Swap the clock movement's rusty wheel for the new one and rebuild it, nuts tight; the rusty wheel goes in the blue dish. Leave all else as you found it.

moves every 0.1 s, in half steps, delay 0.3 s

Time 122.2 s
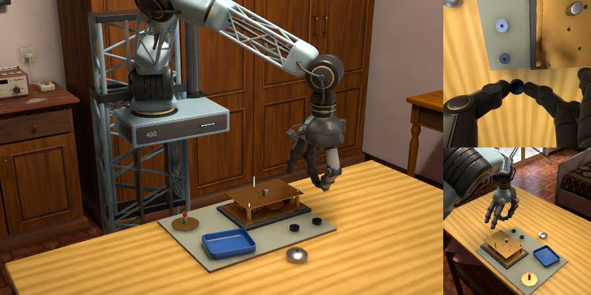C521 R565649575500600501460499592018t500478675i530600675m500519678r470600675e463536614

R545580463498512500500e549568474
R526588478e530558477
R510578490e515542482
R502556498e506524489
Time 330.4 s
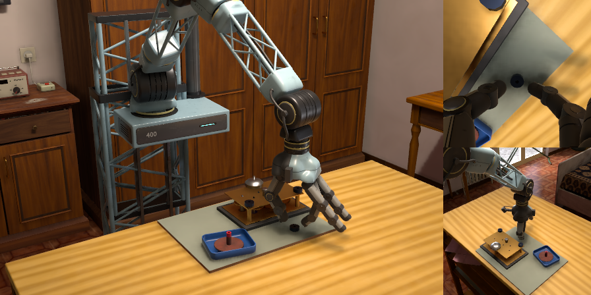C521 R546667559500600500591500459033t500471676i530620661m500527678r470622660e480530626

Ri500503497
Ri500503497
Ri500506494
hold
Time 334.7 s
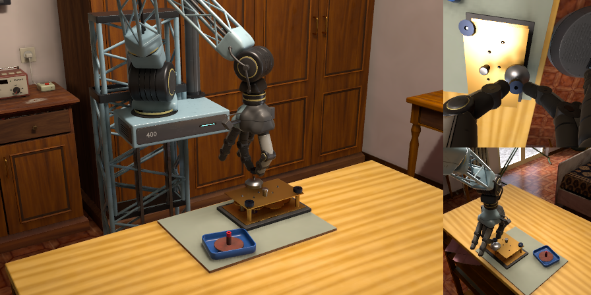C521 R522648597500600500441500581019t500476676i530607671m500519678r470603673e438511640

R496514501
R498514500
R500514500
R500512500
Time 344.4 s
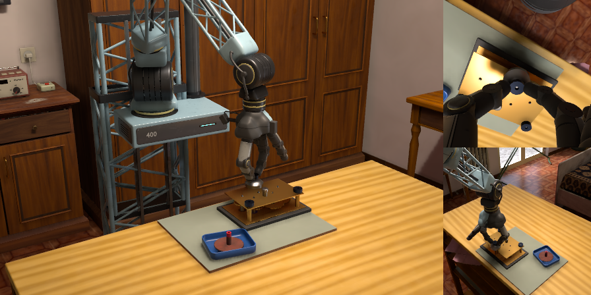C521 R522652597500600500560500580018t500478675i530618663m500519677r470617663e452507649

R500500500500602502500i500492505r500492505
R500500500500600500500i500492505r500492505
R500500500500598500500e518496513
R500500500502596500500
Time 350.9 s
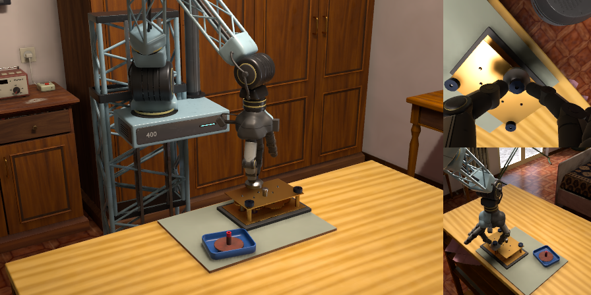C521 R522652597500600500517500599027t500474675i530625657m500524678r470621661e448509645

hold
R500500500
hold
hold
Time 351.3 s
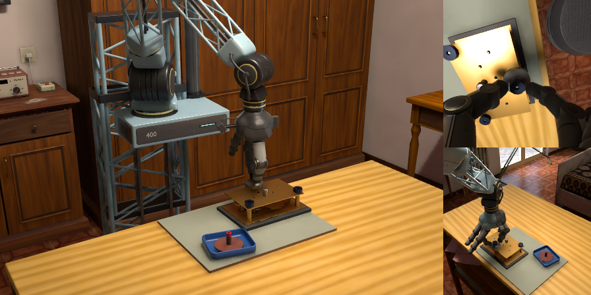C521 R522653597500600500475500597027t500474675i530625657m500524678r470621661e443511641

R498500500500502500500t500501500m500498500r500504496
R498502500500504500500t500504500m500496500
hold
R500500500500504500500m500496500
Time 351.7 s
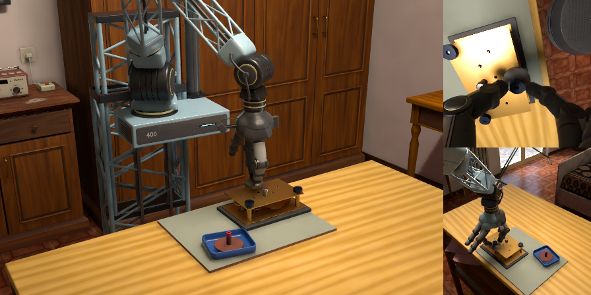C521 R522653597500600500475500597027t500474675i530625657m500524678r470621661e443511641

Rt500500501m500501500
R500500500500510500500t500502500i500499501m500496499r500504497
R500500500500544500500t500505498i500495505m500491497r500501499
R502500500500580500500t500508497i500493506m500487495r500496503
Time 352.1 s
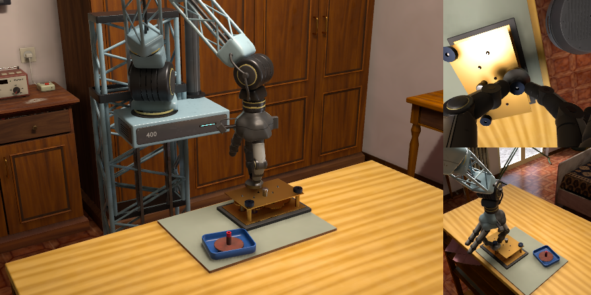C521 R522653597500600500478500597021t500477675i530625657m500521678r470620661e443511641

R502500500500600502500i500492507r500492506
R500500500502602502500t500508498i500491507m500487496r500492506
R500498500502602500500i500493505r500492506
R500498500500602500500i500494504r500492505
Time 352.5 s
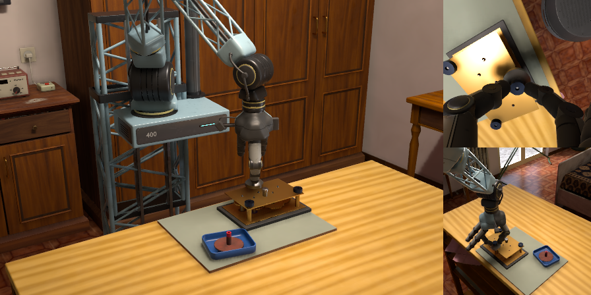C521 R522653597500600500506500600019t500478675i530620661m500520678r470620661e446510644

R500500500500602500500i500495503r500492505
R500500500502602500500i500495503r500492505
R500500500502602500500i500494503r500492505
R500500500500602502500i500494503r500493504
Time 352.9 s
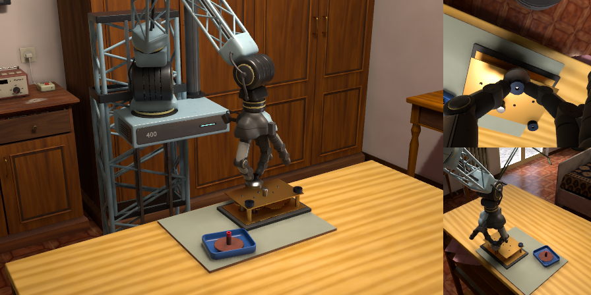C521 R522653597500600500576500565019t500478676i530610669m500520678r470609669e455507651

R502500500500600502500i500494503
R500500500500598500500i500494503
R500500500500598500500
R500500500500598500500t500508497i500495502r500498501
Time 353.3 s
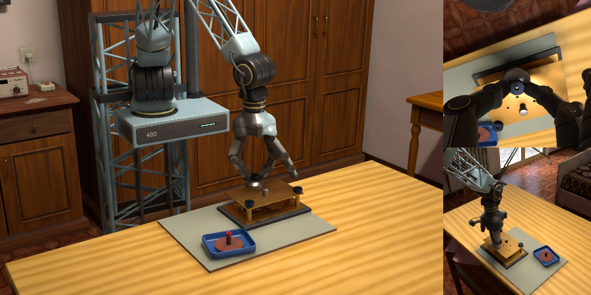C521 R522653597500600500600500509019t500478676i530603672m500520678r470601674e459506654

R500500500502598500500
R500500500502596500500e516498511
R500500500500596500500
R500500500500596500500
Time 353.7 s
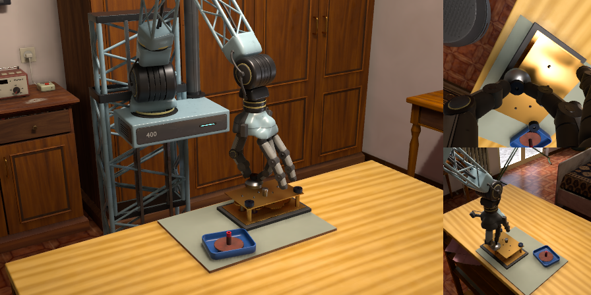C521 R522653597500600500582500443018t500478676i530597675m500519678r470599675e464505658

R502500502500598500500
R500500500500598500500
R500500500500598500500
R500500500500596500500
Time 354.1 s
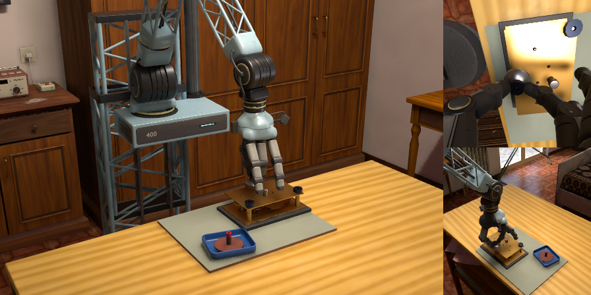C521 R522652597500600500529500404019t500478676i530595676m500519678r470598676e468504661

R502500500502596500500
R502500500502596500500
R500500500500598500500
R500500500500598502500
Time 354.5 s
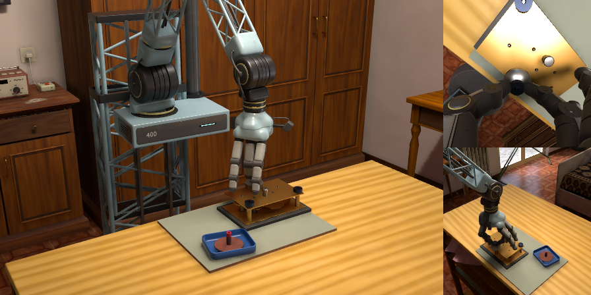C521 R522653597500600500462500407018t500478676i530595676m500519678r470598676e472504664

R502500500500596502500e518502513
R502500500500596500500
R500498500500596500500
R500500500500570500500
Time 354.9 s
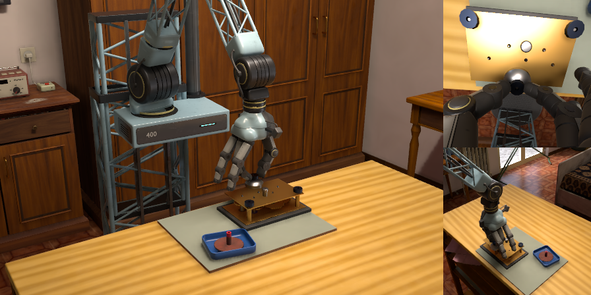C521 R522652597500600500412500452019t500478676i530595676m500520678r470598676e477504667

R502500500500534500500
hold
hold
R500500500500498500500t500506498i500499500m500488496r500499500
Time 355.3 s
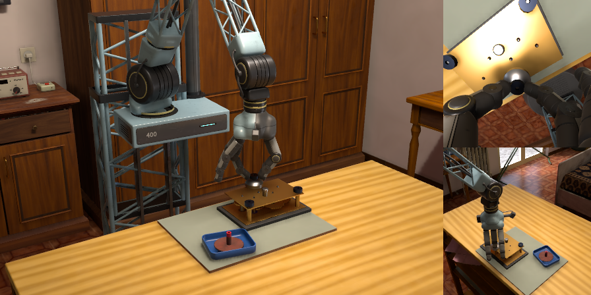C521 R522653597500600500401500511019t500478675i530595676m500520678r470598676e480505670

R500500500500496500500t500503499m500495498
Rt500499500i500501500m500500501r500501500
R500498500500490500500i500501500m500501500r500501500
R500498500500460500500t500499500
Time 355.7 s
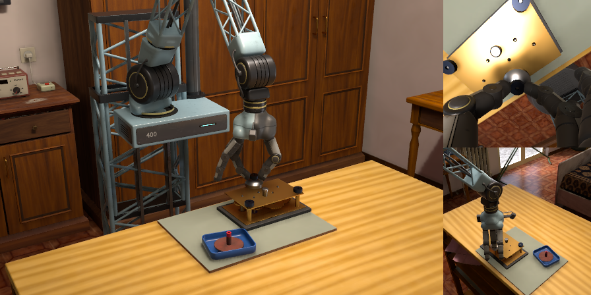C521 R522652597500600500401500514019t500478676i530594676m500520678r470596676e480505670

R500498500500426500500t500499500m500501499
R498500500500406500500t500498500m500501500
R500500500500402500500t500497500m500502500
R500500500500402500500m500502500
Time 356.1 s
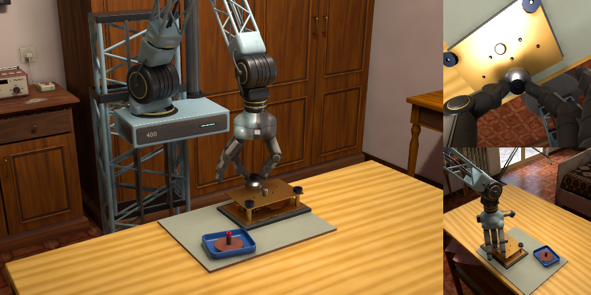C521 R522652597500600500400500497022t500477676i530596676m500522678r470598676e479505669

R500500500500402500500m500501500
R498500500500402498500i500514492m500501500r500513492
R498500500500402498500i500517491r500515491
R500500500500404500500i500517490r500516490
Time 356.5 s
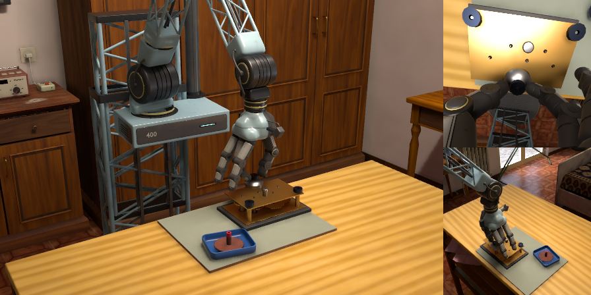C521 R522652597499600500424499435027t500474676i530596676m500524678r470598676e475504667

R500500500500404500500t500499500i500515489r500515489
R502500500500402500500i500512490r500512490
R498500500500402500500i500510492r500509493
R500500500500404500500r500505496
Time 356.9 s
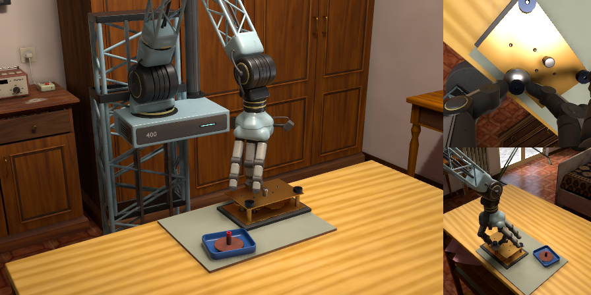C521 R522652597500600500482500402028t500474676i530613667m500525678r470613666e471504663

R500500502500404500500
R500500500500404500500
R498500500500402500500
R500500500500402500500
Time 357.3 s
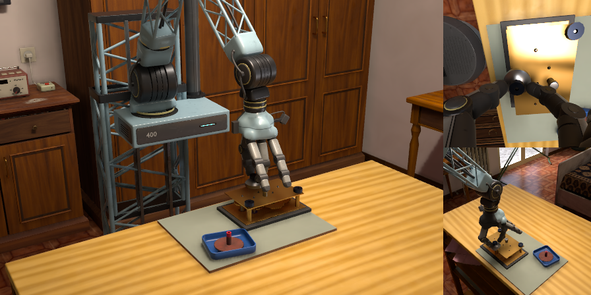C521 R522652597500600500548500412028t500473676i530624657m500525678r470625657e467504660

R500500500500402500500
R500498500500402498500
R498498500500402498500
R498500500500400500500
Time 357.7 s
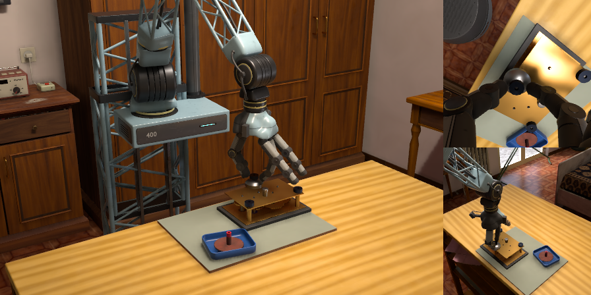C521 R522653597500600500593500463028t500473676i530625657m500525678r470625657e463505657

R500500500500400500500
R502500498500398500500
R500500500498398498500
R500500500498398498500e466508472
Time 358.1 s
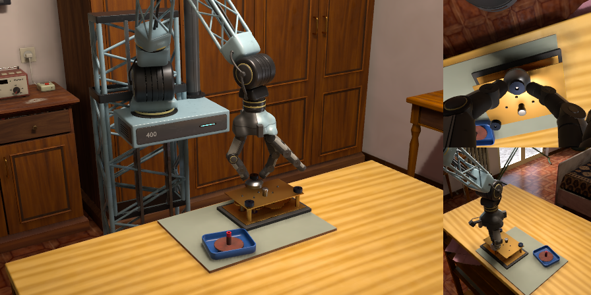C521 R522653597500600500592500539028t500473676i530625657m500525678r470625657e457506652

R500500500498400500500
R498500500500402500500
R500500500500430500500
hold
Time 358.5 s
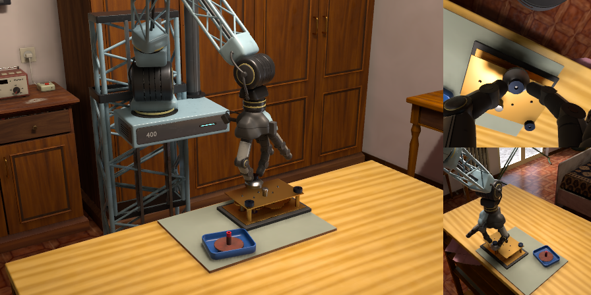C521 R522652597500600500544500590028t500473676i530625657m500525678r470625657e451508647

R500500500500494500500
hold
hold
R500502500500502500500t500503500m500497500
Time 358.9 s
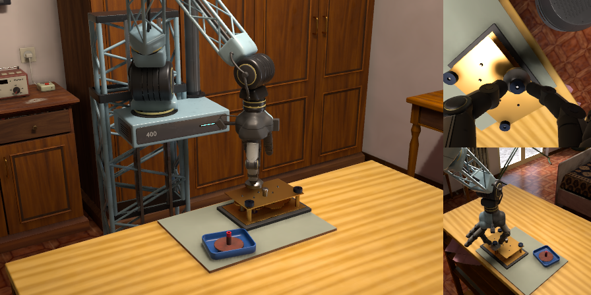C521 R522653597500600500514500599028t500473676i530625657m500525678r470625657e448509644

R500502500500504500500t500505500m500494500
R498502500500504500500
R498500500500504500500t500505500m500494500
R500500500500504500500t500501500m500497499
R500500500500510500500t500504499i500498502m500492497r500499501
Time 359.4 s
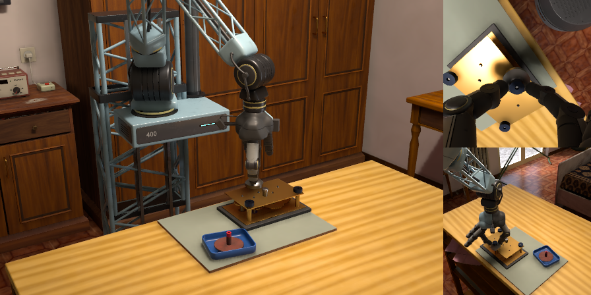C521 R522653597500600500515500599024t500475676i530625657m500522678r470625657e448509644

R500500500500542500500t500507497i500493506m500487494r500495505
R500500500500578500500t500509497m500484494r500491508
R500500500500598500500i500492506r500491507
R500498500502604500500t500509497i500492506r500492506
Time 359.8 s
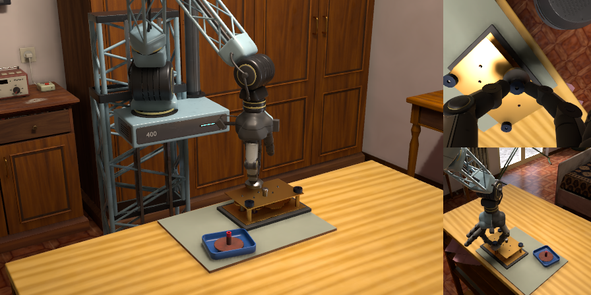C521 R522653597500600500519500598020t500477676i530624657m500520679r470624657e448509645

R500500500502602500500i500492506r500492506
R500500500502600500500i500492505r500492505
R500498500500598502500i500492505r500492505
R500498500500598502500i500492505
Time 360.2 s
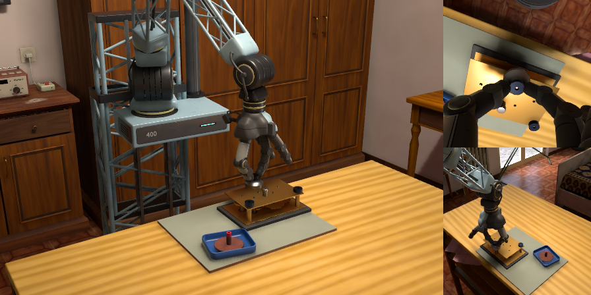C521 R522653597500600500572500570018t500478676i530615665m500519678r470614665e454507649

R500500500500598500500i500492505r500494503
R500500500500598500500i500493504r500494503
R500498502502598500500
R500500502502598500500r500494503e518498515
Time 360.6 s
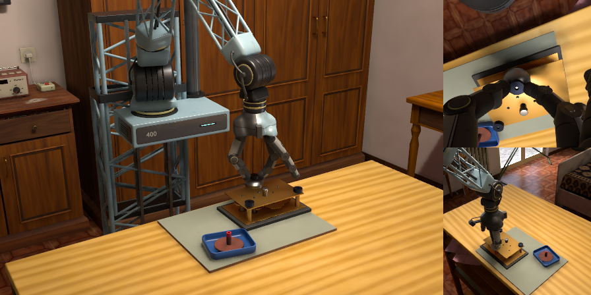C521 R522653597500600500600500508018t500478676i530606671m500519678r470606671e460505654

R500500502500598500500
R500500502500598502500i500498501r500496502
R502498502500598500500
R500500500500598500500
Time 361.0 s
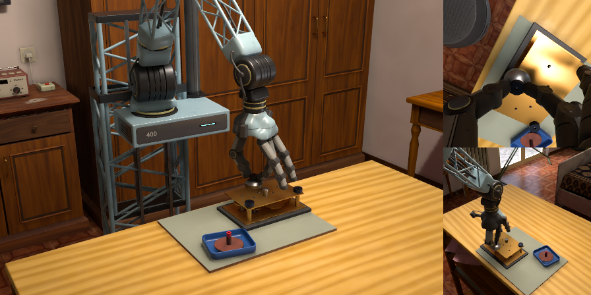C521 R522653597500600500582500443018t500478676i530599675m500519678r470600674e464505657

R500500500500600500500
R502500502502600500500
R502498502502598500500
R500498500500598500500
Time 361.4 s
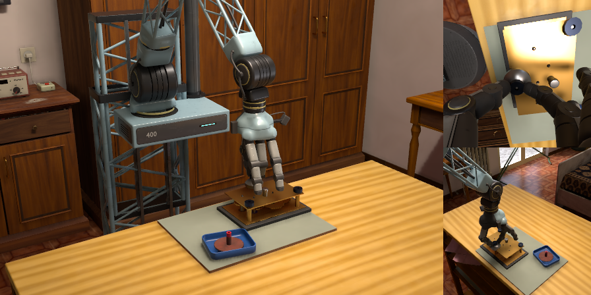C521 R522653597500600500527500404018t500478676i530598676m500519678r470596676e468504661

R502500500500598500500
R502500500500598500500e516500513
R502500500500598500500
R502498500500598500500
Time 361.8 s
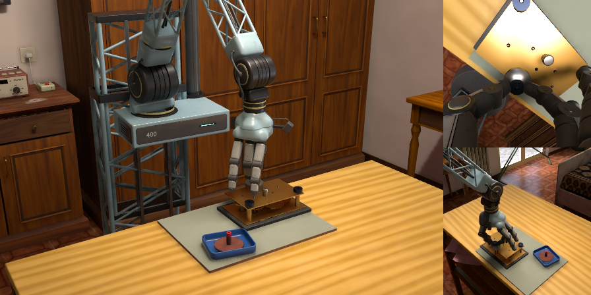C521 R522653597500600500459500409018t500478676i530598676m500519678r470596676e473504664

R502498500500594500500
R500500500500564500500
R500500500500528500500
hold
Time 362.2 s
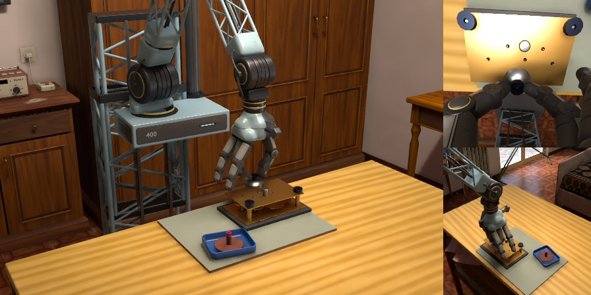C521 R522653597500600500411500455018t500478676i530597676m500519678r470596676e476504667

hold
R500500500500538500500
R500500500500576500500
R500498500500572500500
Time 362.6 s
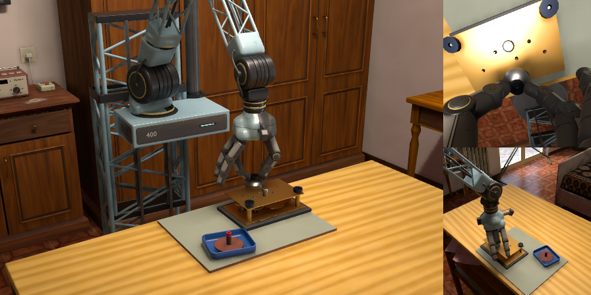C521 R522653597500600500402500482018t500478676i530597676m500520678r470596676e478505669

hold
R500500498500508500500
hold
hold
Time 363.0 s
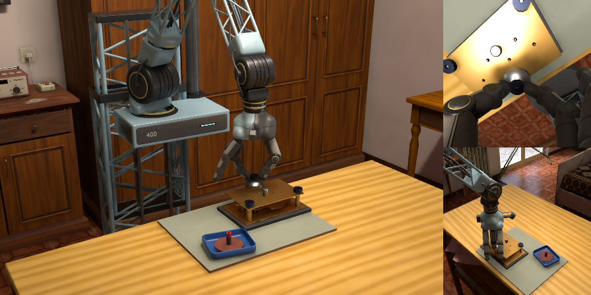C521 R522653597500600500402500518019t500478676i530597676m500520678r470596676e481505670

R500498500
R500498500500512500500
R500500500500546500500
R500500500500576500500
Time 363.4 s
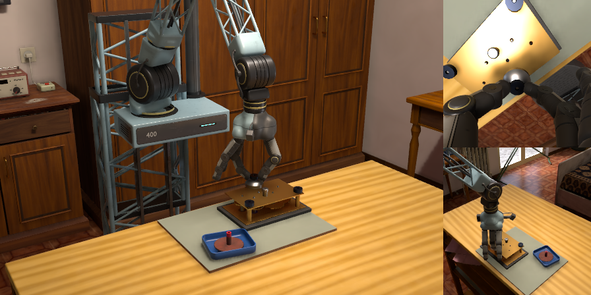C521 R522653597500600500402500522018t500478676i530597676m500520678r470596676e481505670

R500498500500562500500
R500498498500530500500
hold
hold
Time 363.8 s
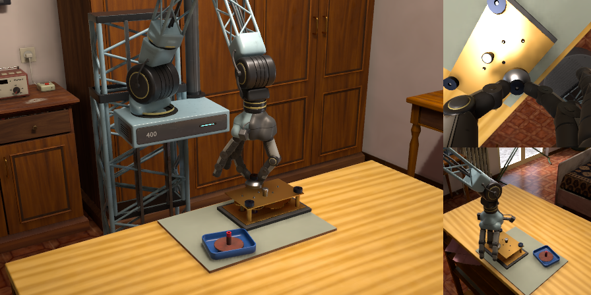C521 R522653597500600500412500547019t500478676i530597676m500520678r470596676e483505672

R500500500500538500500
R500500500500572500500e513502508
R500500500500562500500
hold
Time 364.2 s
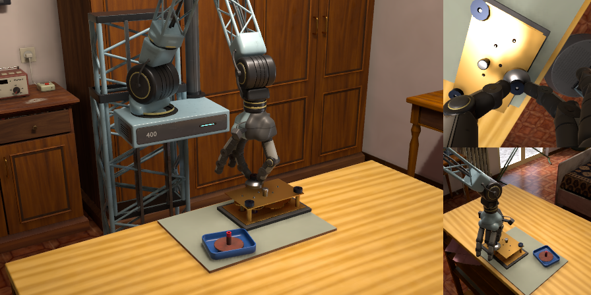C521 R522653597500600500419500558019t500478676i530597676m500520678r470596676e484505673

hold
hold
R502500500500502500500t500505498m500492497
Rt500499500m500499500e511502508
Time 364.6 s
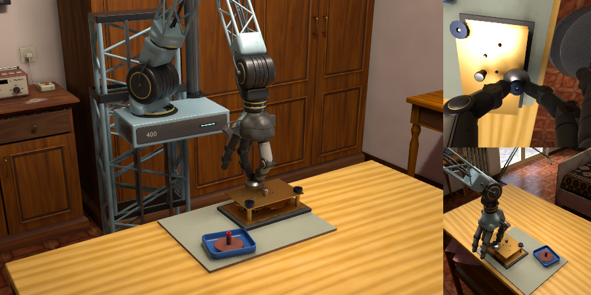C521 R522653597500600500444500583019t500478676i530597676m500520678r470596676e486506674

R500500500500504500500m500501500
Rt500499500e514504511
R498500500500504500500t500499500m500501500
R500496500t500499500e514502513
R500476500t500495500i500502499m500505500r500502499e506496521
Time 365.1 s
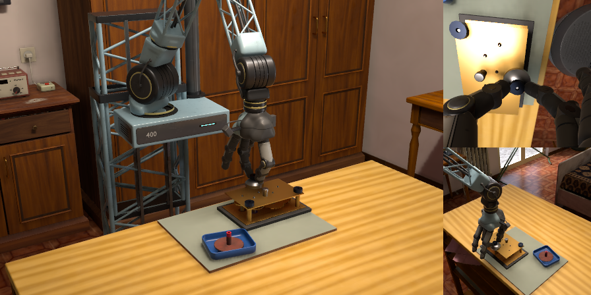C521 R522653597500600500445500584022t500477676i530597676m500522679r470596676e488506675

R500454500t500491500i500514492m500508499r500515492
R499436496t500489500i500517490m500510499r500520488
R494428487500498500500t500488500i500516490m500511500r500520487
R490424474t500488500i500512491m500511500r500513490
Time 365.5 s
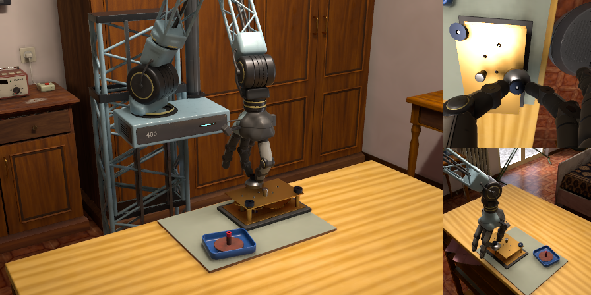C521 R522650597500600500446500584027t500474676i530598675m500524679r470597676e489505679

R484422463t500488500i500508493m500512500r500510492
R479426446t500488500m500512500
R475432433500498500500t500487500i500505496m500512500
R473436424t500487500i500504497m500512500r500502498
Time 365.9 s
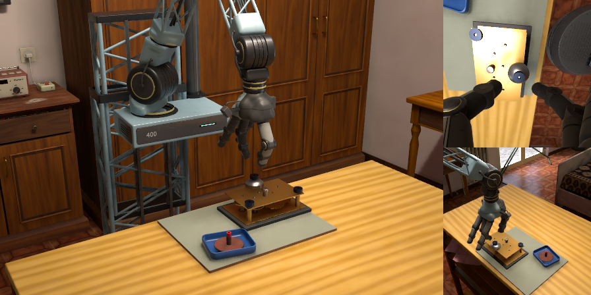C521 R521637595500600500445500584050t500462676i530617664m500535678r470618663e484503681

R469438422t500487500m500511500r500501499
R469438422500498500500t500487500i500505496m500511500
R471438424t500487500i500505496m500511500
R473446434t500488500m500512500
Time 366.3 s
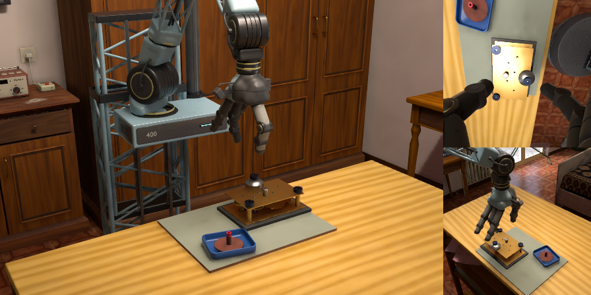C521 R516621581500600500445500583081t500447676i530620661m500551678r470624657e481503677

R479458448t500488500m500512500
R489476470t500488500m500512500
Rt500487500m500511500
Rt500487499m500511499
